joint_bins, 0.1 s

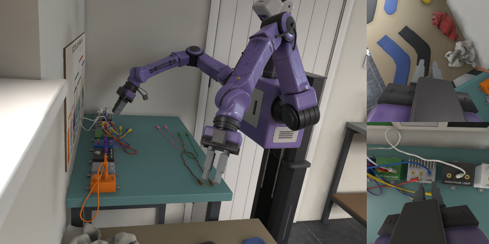R joints 132 60 34 96 -68 -49 31, 614 -372 912, 49 8 -87, 18 -98 1, 20. L joints 162 -14 -27 124 16 -21 28, 466 445 993, 34 42 -84, 77 -64 -1, 20. Torso joints 685. Base. Camera 777 1058 1349, -32 -90 -31, -95 30 11

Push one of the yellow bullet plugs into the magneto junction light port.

123 120 133 117 144 107 113 55 128 128 128 128 128 128 128 55 128 128 128 128
